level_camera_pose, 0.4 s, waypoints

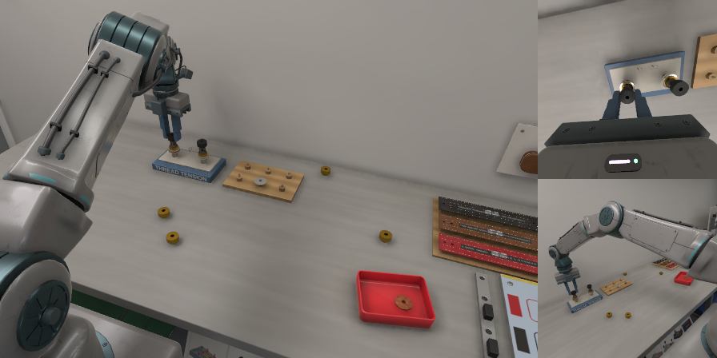R -250 521 920, 1 100 -1, 91 -1 -41, 24. Base. Camera 1435, 2 58 81, 100 -3 0
R438630480501600499591499459024 B500500500

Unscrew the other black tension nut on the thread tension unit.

R437630480500600499591499459036
